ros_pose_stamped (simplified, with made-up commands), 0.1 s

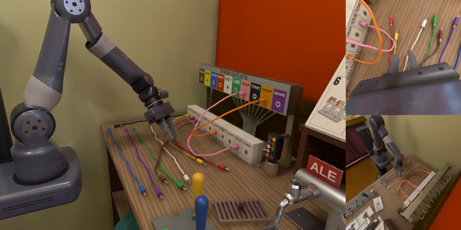R 501 -56 974, 33 -52 -79, -85 -53 -1, 26. Base. Camera 164 -813 1335, 38 86 -32, 91 -41 0
pose: {position: {x: 0.5013, y: -0.0558, z: 0.9744}, orientation: {x: 0.828, y: -0.459, z: 0.284, w: 0.154}}
gripper: {position: 0.0259}
base: {forward: 0.0000, left: 0.0000, turn_left: 0.000}

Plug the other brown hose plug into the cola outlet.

pose: {position: {x: 0.4625, y: -0.1019, z: 0.9718}, orientation: {x: 0.765, y: -0.549, z: 0.273, w: 0.198}}
